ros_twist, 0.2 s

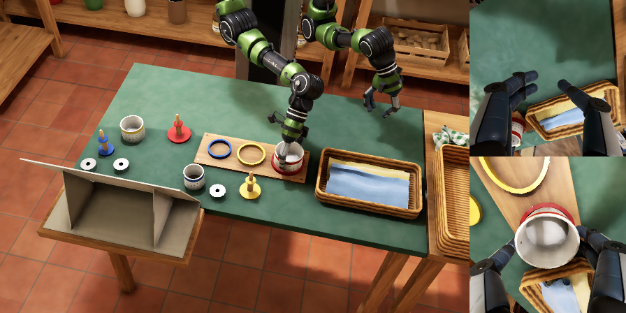R 537 187 58, 0 0 -100, -96 26 0, 82, tips 0 -51 145, 12 49 147, -12 48 147. L 347 440 127, 0 0 -100, 50 86 0, 31, tips 0 25 145, 12 -23 146, -12 -23 147. Base. Camera 1524 223 1187, -63 -13 -76, -22 97 1

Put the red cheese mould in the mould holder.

right_twist: {linear: {x: 0.004, y: 0.001, z: -0.007}, angular: {x: 0.00, y: 0.00, z: 0.00}}
right_gripper: {position: 0.067}
right_thumb: {thumb_x: 0.000, thumb_y: 0.000, thumb_z: 0.000}
right_index: {index_x: 0.000, index_y: 0.000, index_z: 0.000}
right_middle: {middle_x: 0.000, middle_y: 0.000, middle_z: 0.000}
left_twist: {linear: {x: 0.000, y: 0.000, z: 0.000}, angular: {x: 0.00, y: 0.00, z: 0.00}}
left_gripper: {position: 0.031}
left_thumb: {thumb_x: 0.000, thumb_y: 0.000, thumb_z: 0.000}
left_index: {index_x: 0.000, index_y: 0.000, index_z: 0.000}
left_middle: {middle_x: 0.000, middle_y: 0.000, middle_z: 0.000}
cmd_vel: {linear: {x: 0.000, y: 0.000}, angular: {z: 0.00}}
